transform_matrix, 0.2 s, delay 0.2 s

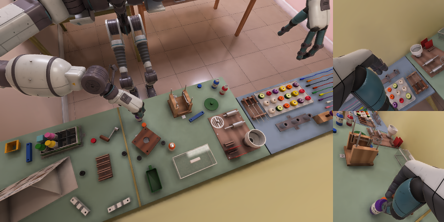R 624 -44 98, 0 0 -100, 66 75 0, 2, tips 22 42 153, 24 73 154, 8 54 92. L 599 660 325, 0 0 -100, -100 0 0, 119, tips 22 14 152, 30 -130 154, 6 -130 154. Base. Camera 957 14 767, -41 12 -91, 27 96 0
right matrix: -0.755 0.656 0.000 0.624 0.656 0.755 -0.004 -0.044 -0.003 -0.003 -1.000 0.098; gripper: 0.002; thumb: 0.022 0.042 0.153; index: 0.024 0.073 0.154; middle: 0.008 0.054 0.092
left matrix: 0.000 -1.000 0.000 0.599 -1.000 0.000 0.000 0.660 0.000 0.000 -1.000 0.325; gripper: 0.119; thumb: 0.022 0.014 0.152; index: 0.030 -0.130 0.154; middle: 0.006 -0.130 0.154
base: 0.000 0.000 0.000

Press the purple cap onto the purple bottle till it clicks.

right matrix: -0.755 0.656 0.000 0.624 0.656 0.755 -0.004 -0.044 -0.003 -0.003 -1.000 0.087; gripper: 0.003; thumb: 0.021 0.041 0.154; index: 0.024 0.075 0.155; middle: 0.008 0.054 0.093
